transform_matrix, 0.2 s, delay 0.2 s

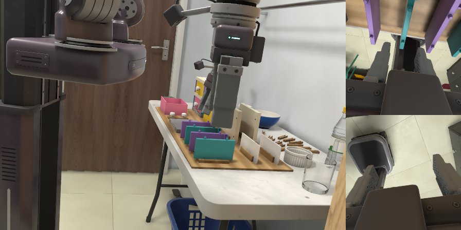R 343 -408 1021, 0 0 -100, 0 -100 0, 94. L 347 236 887, -28 -7 -96, 25 -97 0, 43. Base. Camera 299 -908 1124, -5 97 -23, 99 8 11
right matrix: 1.000 0.000 -0.001 0.343 0.000 -1.000 0.001 -0.408 -0.001 -0.001 -1.000 1.021; gripper: 0.094
left matrix: 0.929 0.247 -0.277 0.347 0.237 -0.969 -0.069 0.236 -0.286 -0.002 -0.958 0.887; gripper: 0.043
base: 0.000 0.000 0.000

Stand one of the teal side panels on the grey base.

right matrix: 1.000 0.000 -0.001 0.344 0.000 -1.000 0.000 -0.408 -0.001 0.000 -1.000 1.021
left matrix: 0.919 0.262 -0.293 0.337 0.250 -0.965 -0.078 0.234 -0.303 -0.001 -0.953 0.850
